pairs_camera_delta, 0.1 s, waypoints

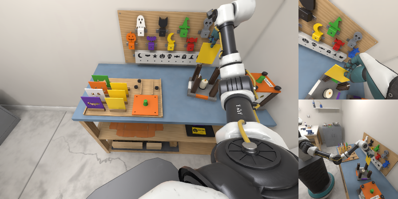R 356 -310 682, -2 58 81, 23 -79 57, 0, tips 16 41 125, 28 52 125, 4 53 125, -9 40 60, -20 38 54. Base. Head -29 49. Camera 641, 1 -63 -78

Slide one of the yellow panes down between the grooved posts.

position x=+21 y=+2 z=+3 rotation rx=-0.1 ry=+1.0 rz=+0.5 thumb thumb_x=+4 thumb_y=+37 thumb_z=-21 index index_x=-9 index_y=-16 index_z=-8 middle middle_x=+1 middle_y=-16 middle_z=-9 ring ring_x=+0 ring_y=+0 ring_z=+0 little little_x=+0 little_y=+1 little_z=+1 | base forward=+0 left=+0 turn_left=+0.0 | head pan=-0.1 tilt=-0.2
